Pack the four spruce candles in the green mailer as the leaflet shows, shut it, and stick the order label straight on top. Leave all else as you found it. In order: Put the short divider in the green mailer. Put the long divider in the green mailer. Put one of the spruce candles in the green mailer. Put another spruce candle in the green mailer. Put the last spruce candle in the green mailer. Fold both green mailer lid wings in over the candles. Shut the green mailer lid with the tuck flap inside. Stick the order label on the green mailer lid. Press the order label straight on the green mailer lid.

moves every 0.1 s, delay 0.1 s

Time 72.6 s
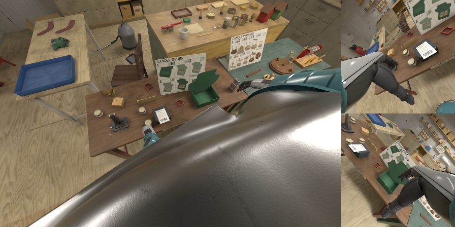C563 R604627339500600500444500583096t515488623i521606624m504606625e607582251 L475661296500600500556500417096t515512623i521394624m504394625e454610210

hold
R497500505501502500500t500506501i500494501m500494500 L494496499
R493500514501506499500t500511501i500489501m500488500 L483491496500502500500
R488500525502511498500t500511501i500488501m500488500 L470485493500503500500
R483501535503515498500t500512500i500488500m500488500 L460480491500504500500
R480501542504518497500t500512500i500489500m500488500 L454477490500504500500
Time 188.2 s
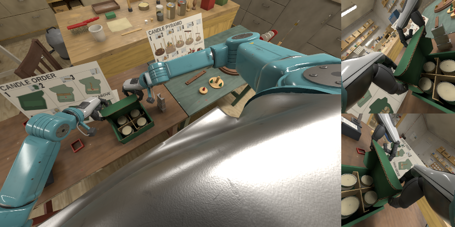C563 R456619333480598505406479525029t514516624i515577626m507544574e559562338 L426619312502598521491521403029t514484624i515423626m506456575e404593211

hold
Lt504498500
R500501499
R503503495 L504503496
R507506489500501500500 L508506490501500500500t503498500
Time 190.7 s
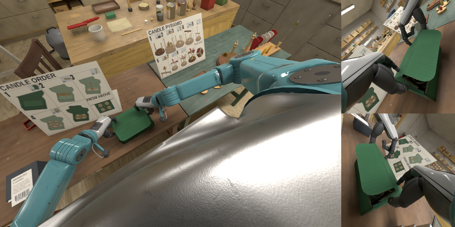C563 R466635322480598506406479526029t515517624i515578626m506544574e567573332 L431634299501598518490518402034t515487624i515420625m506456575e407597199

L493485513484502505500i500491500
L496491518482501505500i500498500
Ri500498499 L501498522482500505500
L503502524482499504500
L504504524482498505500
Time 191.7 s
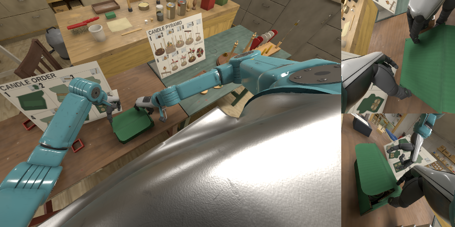C563 R466635322480598506406479526029t515517624i515577625m506544575e567573331 L431633318485589457493456411051t515498624i515409625m506456575e419582250

L504518511490502503500e521482526
L502520503495504502500e510490513
R500500500i500497500 L500518498499506501500e500497502
R501493500502497499500 L500513496501508500500e495501498
R502483501504493498500 L500507497501508499500e494500497
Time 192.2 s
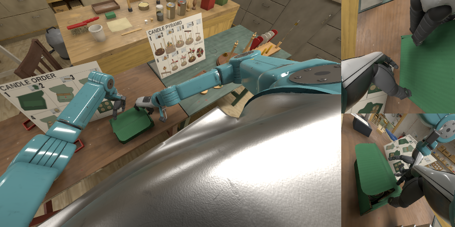C563 R466635322480598506406479526029t515517624i515577625m506544575e567572332 L432641321478582447489444418051t515498624i515409625m506456575e424577257

R503472502506489498500 L500502498500505499500e495500498
R503465501507486497500i500501500 L500501499500502500500
R501469493508484496500i500502500 L500501499t500499500
R497478483508483496500
R493489473508483496500
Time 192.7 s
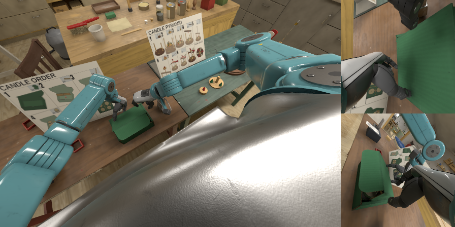C563 R468621320483598514402483501028t515517624i515576625m506544575e566559338 L432642320475582449484445418051t514498624i515409625m506456575e423577257

R490496467508483496500 Lt501499500
R490499464508484496500
R490499464508484496500e467498503
R490499464508484496500
R490500465508484496500 Lt502498501
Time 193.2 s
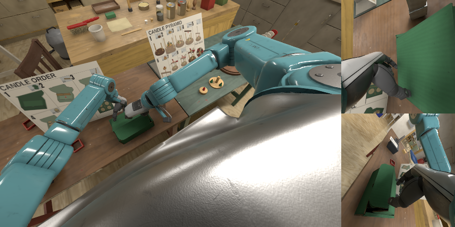C563 R462619301484596525406493466029t515517624i515576625m506544575e550559340 L432642320475582449484444418051t514498624i515409625m506456575e423577257

R491504470507486496500
R492508477505489497500
R494514488503493499500
R496518498
R499513502
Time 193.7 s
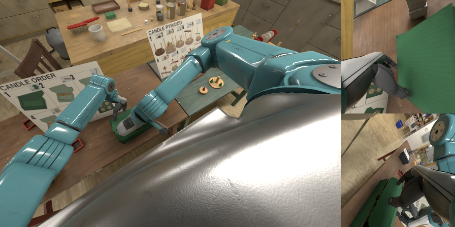C563 R459624292483594530413500451029t515517624i515576625m506544575e540561338 L432642320475582449484444419050t515498625i515409625m506456575e423577257

R500505502500500500500
R500501500 Lt502498500
hold
hold
hold
R499506502 Lt503498500
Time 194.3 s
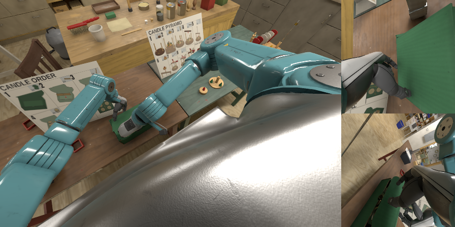C563 R459625292483594530413500451029t515517624i515576625m506544575e540562338 L432642320475582449484444419050t515498624i515409625m506456575e423577257

R497513504 L500502499501501499500
R496517506
R496517507
R495514508 L500500499501501500500
R495511508 L500500499501502500500
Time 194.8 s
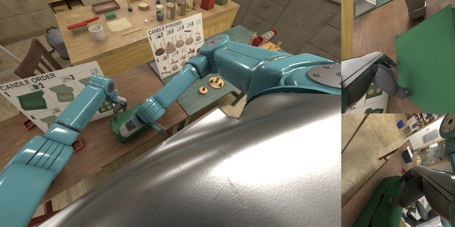C563 R457633295483594530413500451029t515517624i515576625m506544575e540565336 L432642320475583450482445418050t516497624i515409625m506456575e422577256

R495508508e496498500 L499500499501502500500t501499500
R495506508i499501500 L499501499501501500500
R497505506 L500501499503500500500t498501500
R499505502 L500501499504499499500
R501505500 L500502498505498498500t498501500
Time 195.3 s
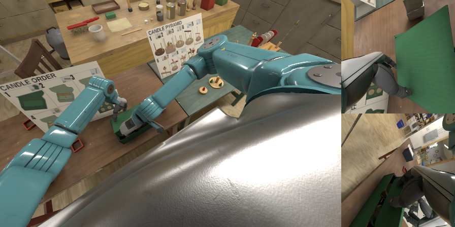C563 R455636297483594530413500450029t515517624i515576625m506544575e539565336 L432643320474584453481448417050t516497624i515408625m506456575e420579254

R501505499 L500502498505497498500t499501500i501501501
R501506499i499501500 L500503498504498499500
R500506499 L499503497504498499500
R501506499 L499503497505498499500t501500500
R501506499 L499503497504499499500i500500499
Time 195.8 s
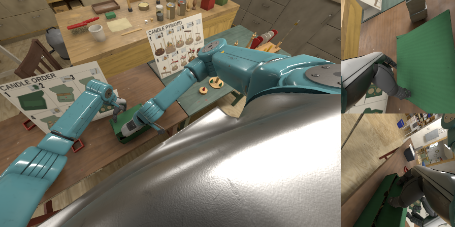C563 R456639297483594530413500450029t515517624i515577625m506544575e539568335 L433643319478589459483455412051t513498624i515409626m506456575e417582249

R500504500 L500503498503499499500t502496501i500501500m500500499
Lt502492501i500506501m500500497
Lt502491501i500507501
L499503499500500500500t502492500i500505500m500500497
Lt502489500i500508500m500500497
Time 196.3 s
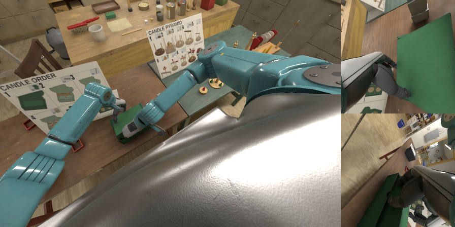C563 R456640296483594530413500450029t515517624i515577625m506544575e539568335 L433643319479590462483458411049t513498624i515411626m506456572e416582248

Lt502487500i501509500m500500497
Lt502490500i501506500m500500497
R499501501 L501503498502500500500t503493500i501504500m500500497
R499502501 L501504497503500499500t503495500i501502500m500500497
R499503500 L501505497503500499500t503496500i501501500
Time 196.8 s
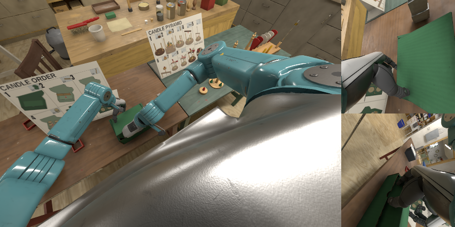C563 R456641296483594530413500450029t515517624i515577625m506544575e539569335 L433643319478590463484459410045t512494624i515413626m506456568e416583247

R499503500501500501500 L501505497503499499500t503497500i501500500m500500501
R499502500 L501505497504499499500t502498500m500500502
R499501500 L501505497504499499500m500500503
R499501500 L501505497504498499500t503499501m500500503
R500501500 L500506498504498499500i500499500m500500503
